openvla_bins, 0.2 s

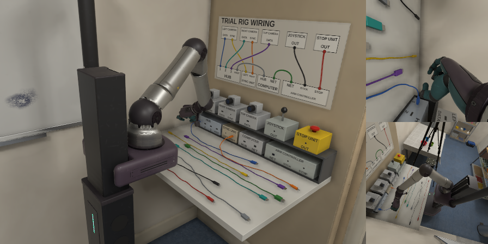R 25 -7 1637, 12 42 90, -97 -13 19, 15, tips 17 25 106, 17 68 108, 6 44 74, -10 41 66, -21 40 59. Base. Camera 683, 4 -93 -36

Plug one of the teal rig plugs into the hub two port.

120 132 111 130 101 117 40 128 128 128 128 128 128 128 128 128 128 128 128 128 128 128 128 128 128
